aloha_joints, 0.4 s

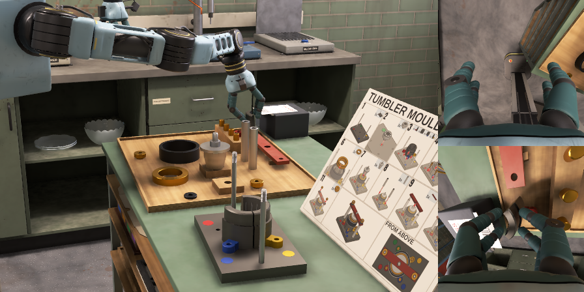R joints 77 23 -80 50 -117 78 65, 667 -247 73, 24 -17 -96, -77 57 -29, 26, tips 18 -21 131, 19 21 131, -19 20 131, -19 -21 131. L joints 101 37 -84 101 -79 100 -24, 453 115 247, 0 0 -100, 0 -100 0, 112, tips 19 66 131, 19 -66 131, -19 -66 131, -19 66 131. Torso joints 776. Base. Camera -589 -1473 576, 64 69 -32, 74 -68 1
[1.756, 0.638, -1.473, 1.767, -1.383, 1.743, -0.417, 1.00, 0.019, 0.066, 0.131, 0.019, -0.066, 0.131, -0.019, -0.066, 0.131, -0.019, 0.066, 0.131, 1.348, 0.402, -1.395, 0.869, -2.050, 1.368, 1.127, 0.23, 0.018, -0.021, 0.131, 0.019, 0.021, 0.131, -0.019, 0.020, 0.131, -0.019, -0.021, 0.131, 0.776, 0.000, 0.000, 0.000]

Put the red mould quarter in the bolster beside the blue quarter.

[1.756, 0.637, -1.474, 1.766, -1.384, 1.743, -0.418, 1.00, 0.019, 0.066, 0.131, 0.019, -0.066, 0.131, -0.019, -0.066, 0.131, -0.019, 0.066, 0.131, 1.348, 0.400, -1.395, 0.870, -2.051, 1.372, 1.138, 0.00, 0.018, -0.011, 0.131, 0.019, 0.011, 0.131, -0.019, 0.012, 0.131, -0.019, -0.013, 0.131, 0.776, 0.000, 0.000, 0.000]
